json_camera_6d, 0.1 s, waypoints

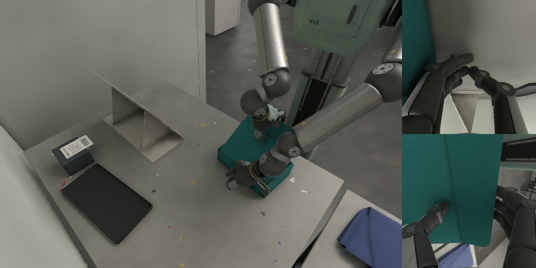R 253 -24 845, 45 28 85, 58 -81 -4, 69, tips 0 -43 145, 23 42 147, 0 44 147, -23 45 147. L 112 180 870, -43 39 81, -63 52 -58, 0, tips 0 8 145, 23 -2 146, 0 -6 147, -23 -17 146. Base. Camera 1583, -3 -70 -71
{"right": {"position": [0.253, -0.024, 0.845], "rotation": [-0.679, -0.511, 0.527, 0.579, -0.814, -0.043], "gripper": 0.069, "thumb": [0.000, -0.043, 0.145], "index": [0.023, 0.042, 0.147], "middle": [0.000, 0.044, 0.147], "ring": [-0.023, 0.045, 0.147]}, "left": {"position": [0.112, 0.180, 0.870], "rotation": [0.651, 0.758, -0.022, -0.626, 0.521, -0.580], "gripper": 0.000, "thumb": [0.000, 0.008, 0.145], "index": [0.023, -0.002, 0.146], "middle": [0.000, -0.006, 0.147], "ring": [-0.023, -0.017, 0.146]}, "base": [0.000, 0.000, 0.000]}

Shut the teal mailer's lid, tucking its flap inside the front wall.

{"right": {"position": [0.255, -0.026, 0.846], "rotation": [-0.678, -0.508, 0.531, 0.575, -0.817, -0.047], "gripper": 0.091, "thumb": [0.000, -0.058, 0.145], "index": [0.023, 0.047, 0.147], "middle": [0.000, 0.051, 0.147], "ring": [-0.023, 0.052, 0.147]}, "left": {"position": [0.112, 0.180, 0.871], "rotation": [0.649, 0.760, -0.023, -0.626, 0.517, -0.583], "gripper": 0.000, "thumb": [0.000, 0.006, 0.144], "index": [0.023, -0.002, 0.146], "middle": [0.000, -0.002, 0.146], "ring": [-0.023, -0.019, 0.146]}, "base": [0.000, 0.000, 0.000]}
